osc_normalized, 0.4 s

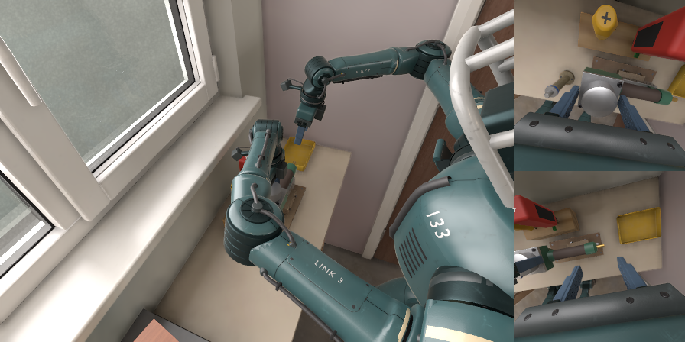R 472 -299 253, 18 2 -98, 14 -99 0, 64. L 477 -102 185, 0 0 -100, 10 -99 0, 71. Base. Camera 203 372 817, 39 -59 -71, -87 -50 -7

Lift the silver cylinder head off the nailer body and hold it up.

[0.000, 0.000, 0.000, 0.000, 0.000, 0.000, -0.16, 0.000, 0.000, 0.000, 0.000, 0.000, 0.000, -0.08, 0.000, 0.000, 0.000]
